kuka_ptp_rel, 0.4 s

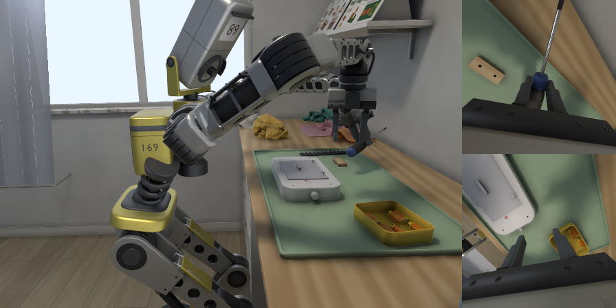R joints 131 32 -113 89 124 -92 -23, 447 -150 183, -1 0 -100, 96 -28 0, 52. L joints 105 26 -97 78 89 -74 84, 590 97 105, 39 -11 -91, 45 -85 29, 27. Torso joints 233. Base. Camera 136 -999 383, 1 96 -27, 100 -2 -2

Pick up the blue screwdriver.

R: PTP_REL {A1 0.01, A2 0.00, A3 -0.04, A4 0.08, A5 0.02, A6 0.09, A7 0.52}
L: PTP_REL {A1 3.80, A2 4.48, A3 -2.82, A4 13.80, A5 -9.95, A6 6.74, A7 -24.40}
L: GRIP(0.1)
